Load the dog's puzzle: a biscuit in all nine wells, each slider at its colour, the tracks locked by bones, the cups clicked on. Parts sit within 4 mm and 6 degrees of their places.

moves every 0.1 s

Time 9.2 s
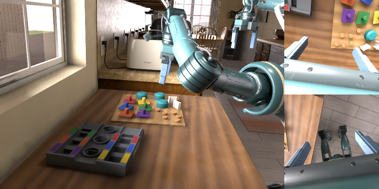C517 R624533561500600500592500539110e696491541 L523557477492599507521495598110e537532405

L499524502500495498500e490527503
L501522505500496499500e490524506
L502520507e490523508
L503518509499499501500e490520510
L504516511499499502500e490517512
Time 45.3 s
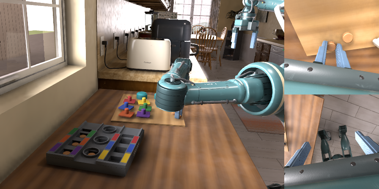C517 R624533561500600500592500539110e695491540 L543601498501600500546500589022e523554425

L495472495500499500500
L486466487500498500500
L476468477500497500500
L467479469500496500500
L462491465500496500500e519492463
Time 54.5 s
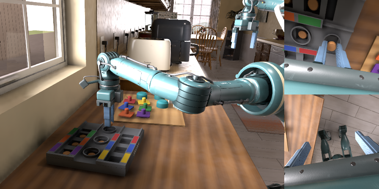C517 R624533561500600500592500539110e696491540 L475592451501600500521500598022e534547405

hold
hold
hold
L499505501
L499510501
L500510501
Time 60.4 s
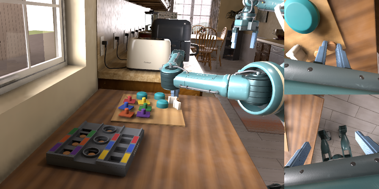C517 R624533561500600500592500539110e696491541 L547601564500600499567501574022e532557491

L497471493500499500500
L493465482500497500500
L488468469500496500500e486487474
L483479458500495500500e481492461
L481491451500495500500e481498454
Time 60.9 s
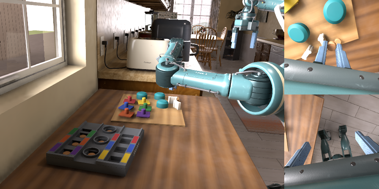C517 R624532561500600500592500539110e695491540 L541585549499600500562500578022e526551480

L480499448499495499500
L480501448499495499500
L480500449500495500500
L480500449500496500500
L480501449499496500500
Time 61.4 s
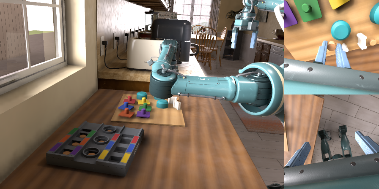C517 R624533561500600500592500539110e695491540 L530585520500600501555499583022e519553452

L479501448499495500500
L479500449499495500500
L480499449499495500500
L480500449499496500500
L480500449500496500500
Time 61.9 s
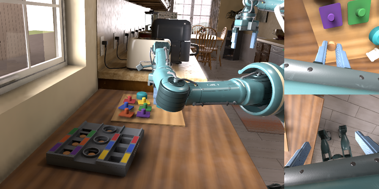C517 R624533561500600500592500539110e695491540 L519586492500600500547500588022e524553423

L480500449500495500500
L480500449499495500500
L480500449499495500500e523501463
L480500449500495500500e526498466
L480501449500495500500e528488468
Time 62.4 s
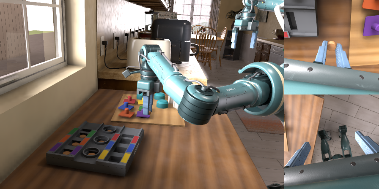C517 R624533561500600500592500539110e696491541 L508586464500600500539499592022e538552400

L480500449499495500500e530479470
L480499449499496500500e528479476
L480499449500496500500
L479499449500495500500
L479500449500495500500
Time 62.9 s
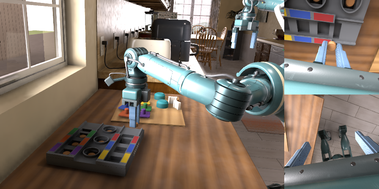C517 R624533561500600500592500539110e696491541 L498586438501600500531499595022e552544388

L480501449499495500500
L480501449499495501500
L480502450499495501500
L481505453500496500500
L487512466500497500500
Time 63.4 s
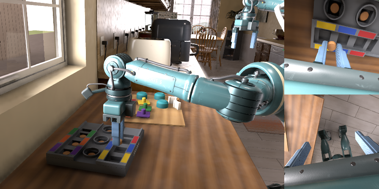C517 R624533561500600500592500539110e696491541 L487587411501600500523499597022e556543385

L493517481
L497512492
hold
hold
hold
hold
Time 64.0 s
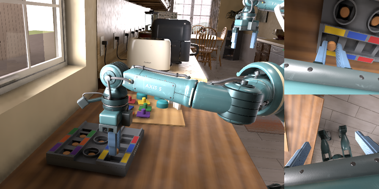C517 R624533561500600500592500539110e696491540 L485592405501600500522500598022e557544384

L500507501500499500500
L500514501
L499515501
L500511500500500500506
hold
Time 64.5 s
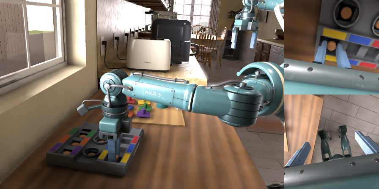C517 R624533561500600500592500539110e696491540 L485597406501600500521500598027e557546384

L500501500
hold
hold
L502487503500501500500e500500500
L504474509500502500509
L510472524500504500500
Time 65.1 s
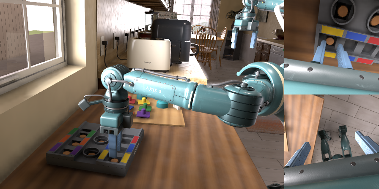C517 R624533561500600500592500539110e696491540 L485594407500600500522500598028e557545384

L516478538500507500500
L519488546500507500500
L521496549500507500500
L522500550500508499500
L521501551500508499500
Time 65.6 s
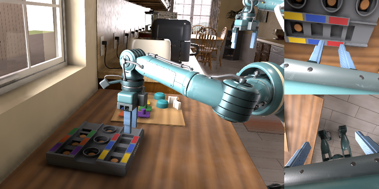C517 R624533561500600500592500539110e695491540 L496586432500600499535500594037e554544386

L521501550500507500500e483504512
L522500550501507500500e481506514
L521500550501507500500
L521500551501508499500
L521500551500508499500
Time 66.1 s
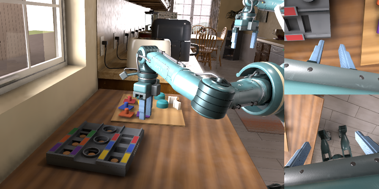C517 R624532561500600500592500539110e695491540 L507586457500600499546500589037e543545395

L521500550500507500500
L521500550501507500500
L521500550501507500500
L521501550500508500500
L521501550500508500500
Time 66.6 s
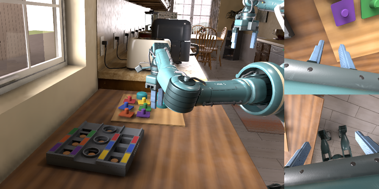C517 R624533561500600500592500539110e696491540 L520586488500600499560501580037e528550415

L521500550501507500500
L521500550501507500500
L521500550500507500500e488511557
L521500551500507500500e493507557
L522500551501508500500e498503555
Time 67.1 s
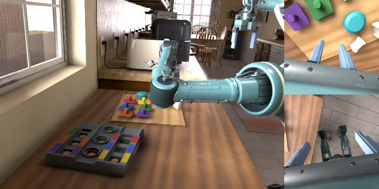C517 R624533561500600500592500539110e696491540 L530586513500600499569501572037e520557446

L522500550501508499500e501495550
L521500550500507499500e504489548
Re499501500 L521500550500507500500e508486548
L521504550501508501500e512489546
L520507547501507500500
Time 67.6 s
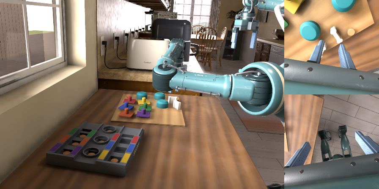C517 R624533561500600500592500539110e695491540 L542586540500600499579501561037e523552474

L515511536501506500500
L510514524501505500500
L504510511
hold
hold
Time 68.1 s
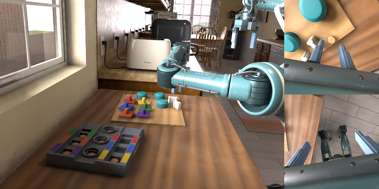C517 R624533561500600500592500539110e695491540 L548591555500600500584500555037e527553484

hold
L501507500
L501514500
L500518500
L500519500
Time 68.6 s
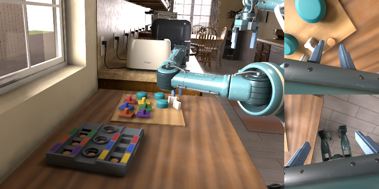C517 R624533561500600500592500539110e695491540 L548596554500600500584500555037e527555483

L500515500
L500510500
L500505500
hold
hold
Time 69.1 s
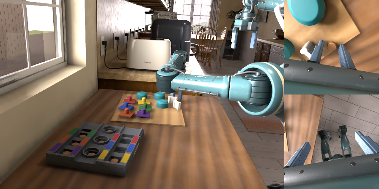C517 R624533561500600500592500539110e695491540 L548601554500600500584500555037e527558483

L500500500500501500483
hold
hold
hold
hold
hold
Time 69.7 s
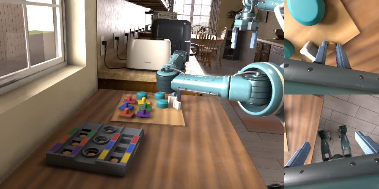C517 R624533561500600500592500539110e695491540 L548601554500600500584500554022e527558483

L500487499500500500497
L499473496500499500500
L495466487500497500500
L489467476500496500500
L483478464500494500500e488489468
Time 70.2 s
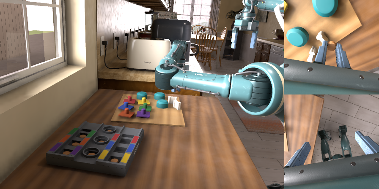C517 R624533561500600500592500539110e695491540 L545586547500600500582500558022e525553479

L480491456499492500500
L479498452499492500500
L479500452500492500500
L479500452500492500500
L479500452499492500500
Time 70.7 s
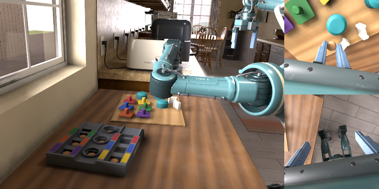C517 R624533561500600500592500539110e695492540 L533585521500600500572500570022e520553452

L479500452499492499500
L479501452499492499500
L478500453500492500500
L478500453500493500500
L479500452499492500500
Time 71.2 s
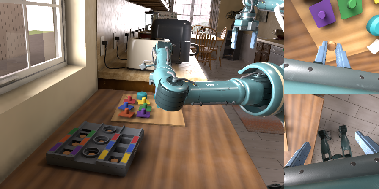C517 R624533561500600500592500539110e695492540 L523585497501600500562499579022e524553425

L479500452499492500500
L479500453499492500500
L478500452500492500500
L478500452500492500500
L479500453499492500500
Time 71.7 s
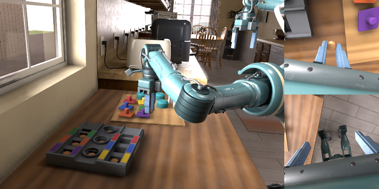C517 R624533561500600500592500539110e695492540 L511586470501600500549499587022e536552402

L479500453499492500500e526486471
L479500453500492501500e528475474
L479499452500492501500
L479499452499492500500
L478500453499492500500
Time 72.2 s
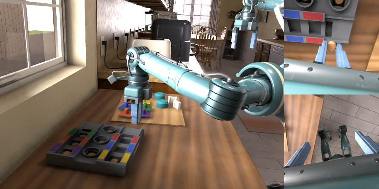C517 R624533561500600500592500539110e696491540 L498585441501600500533500594022e549544389

L479500453500492500500
L479502453500492500500
L480506456500493500500
L486512469499495500500
L493516483499497501500
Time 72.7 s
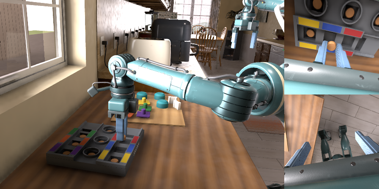C517 R624533561500600500592500539110e695491540 L488589420501600500521500598022e554544386

L497511494
L499504499
hold
hold
L499507501
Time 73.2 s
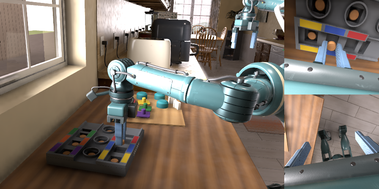C517 R624533561500600500592500539110e695491540 L488592419500600500521500598022e555544385

L499515501
L499516501
L500511501500500500506
L500506501
L500502500
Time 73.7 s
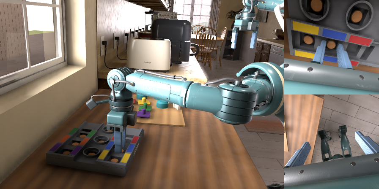C517 R624533561500600500592500539110e695491540 L488598420501600500521500598028e555545385

hold
hold
L500486504
L500473510500500501509e496498503
L500472526501500502500
L499478542501500503500
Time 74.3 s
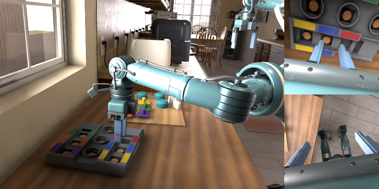C517 R624532561500600500592500539110e695491540 L488589425499600500521500598037e553544387

L499488551501500504500
L500496555501500504500
L500499556501500504500
L499500556501500504500
L499500556501500504500
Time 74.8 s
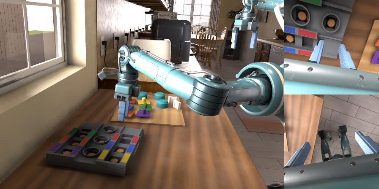C517 R624533561500600500592500539110e695491540 L487585452492600501521500598037e540545398

L499500556501500504500
L499500555501500504500
L499500555501500503500
L500500556501500503500
L499500556501500504500
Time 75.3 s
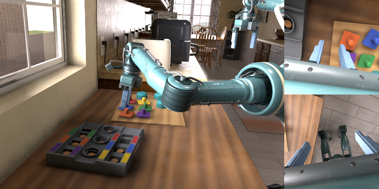C517 R624533561500600500592500539110e695491540 L487585486485599503521500598037e526551418

L499500555501500504500
L499500555501500504500e487510547
L499500556502501504500e490506549
L500500556501501504500
L499500555501500505500
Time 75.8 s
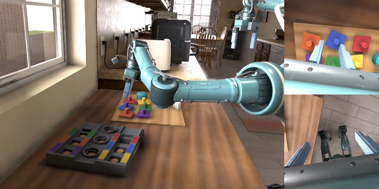C517 R624533561500600500592500539110e696491541 L487585517478597504521501598037e520557446

L499500555501500505500
L499500555501500504500
L500501556501500504500
L499503555501500504500
L499506552502500504500e516493548
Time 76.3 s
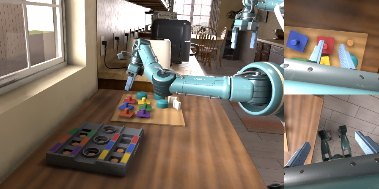C517 R624533561500600500592500539110e696491540 L486586547471595505521501598037e524557476

L499511541502500504500
L499513527501501503500
L498509513
hold
hold
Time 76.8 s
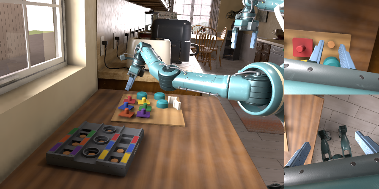C517 R624533561500600500592500539110e695491540 L486590560467594506521501598037e529556488

hold
L500508501
L500515502
L501520502
L501521501501499500500
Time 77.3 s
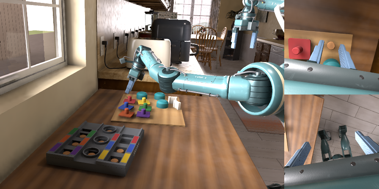C517 R624533561500600500592500539110e695491540 L486595561467594507521501598037e529559487

L500516500
L499511500
hold
L500502500
L500500500500501500483
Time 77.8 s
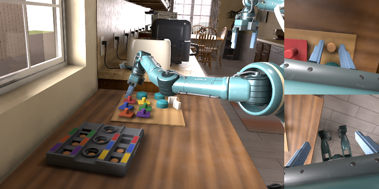C517 R624533561500600500592500539110e695491540 L486601561467594507520500598037e529561487

hold
L500500500500500500500
hold
hold
hold
L500487497500500500497
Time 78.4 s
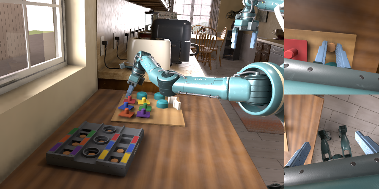C517 R624533561500600500592500539110e695491540 L486601561467594508521500598022e529561486

L501473493
L501466482
L501467470
L501478458e483494460
L501490450
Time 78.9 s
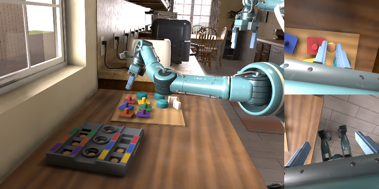C517 R624533561500600500592500539110e695492540 L487586551467594508521499598022e524557474

L501498446
L502500447
L502500447
L502501447
L502501446
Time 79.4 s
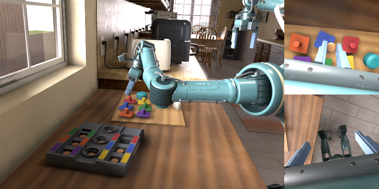C517 R624533561500600500592500539110e695492540 L487585519466594508521499598022e520558445

L502501447
L502500447
L502500447499500500500
L502500447
L502500448
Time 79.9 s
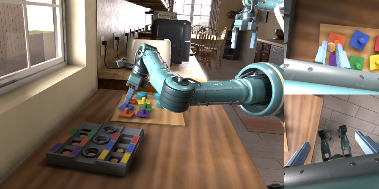C517 R624533561500600500592500539110e695492540 L488585493466594507521500598022e528550415

L501500448
L501500447e531488459
L502500447e533493462
L502500447e535496465
L502500447
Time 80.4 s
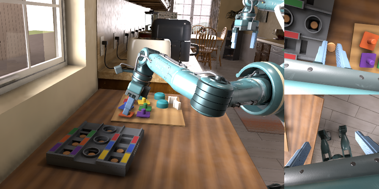C517 R624533561500600500592500539110e696491541 L489585461467594507521500598022e546544392

L502501448
L501503449
L501506452
L501513466
L501517481
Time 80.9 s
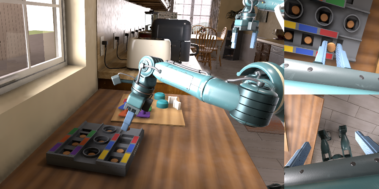C517 R624532561500600500592500539110e696491541 L490588435467594508521499598022e564544380

L500511493
L500504498
hold
hold
L499506500
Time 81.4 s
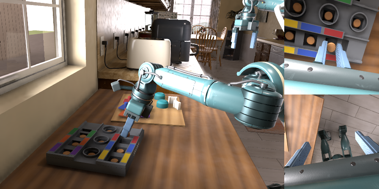C517 R624533561500600500592500539110e696491540 L490591433467594507521500598022e565545379

L498512500
L498513500e499504500
L500510500500500499506e499504500
L500505500e499503500
hold
